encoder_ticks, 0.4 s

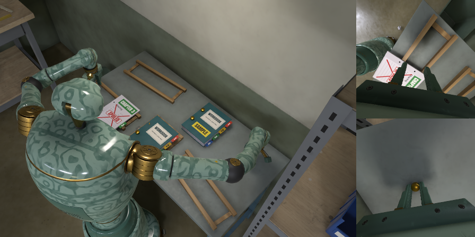R joints 65 71 -80 63 113 -81 -52, 433 -596 12, 0 0 -100, -92 40 0, 20. L joints 66 47 -55 101 120 -131 4, 484 269 141, 0 0 -100, 100 0 0, 44. Torso joints 350. Base. Camera -377 -526 1353, 55 21 -81, 37 -93 1
2792,2854,1136,2766,3334,1127,1458,20,2795,2579,1420,3200,3408,552,2092,44,350,0,0,2048

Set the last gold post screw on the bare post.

2844,2905,1159,2865,3349,1029,1495,0,2795,2579,1420,3200,3408,552,2091,44,350,0,0,2048
